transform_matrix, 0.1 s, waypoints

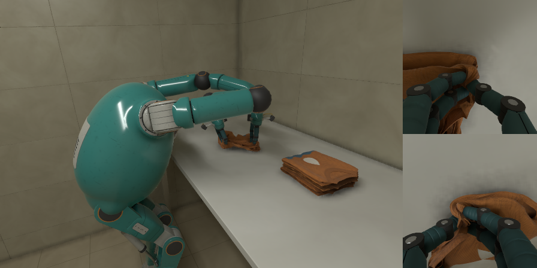R 431 -13 43, 35 7 -93, 19 97 14, 0, tips 0 -18 144, 12 -1 145, -12 -2 146. L 539 -116 54, -3 6 -100, -47 -88 -4, 0, tips 0 4 146, 12 -13 147, -12 -8 148. Base. Camera -102 -993 490, 36 87 -34, 91 -40 -5
right matrix: -0.918 0.188 0.348 0.431 0.224 0.972 0.067 -0.013 -0.326 0.140 -0.935 0.043; gripper: 0.000; thumb: 0.000 -0.018 0.144; index: 0.012 -0.001 0.145; middle: -0.012 -0.002 0.146
left matrix: 0.880 -0.475 -0.033 0.539 -0.472 -0.879 0.060 -0.116 -0.058 -0.038 -0.998 0.054; gripper: 0.000; thumb: 0.000 0.004 0.146; index: 0.012 -0.013 0.147; middle: -0.012 -0.008 0.148
base: 0.000 0.000 0.000

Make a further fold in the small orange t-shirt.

right matrix: -0.922 0.180 0.344 0.431 0.220 0.972 0.081 -0.013 -0.319 0.150 -0.936 0.043; thumb: 0.000 0.003 0.134; index: 0.012 -0.016 0.135; middle: -0.012 -0.019 0.135
left matrix: 0.880 -0.475 -0.032 0.541 -0.472 -0.879 0.060 -0.115 -0.057 -0.038 -0.998 0.053; thumb: 0.000 -0.002 0.143; index: 0.012 -0.010 0.145; middle: -0.012 0.001 0.144
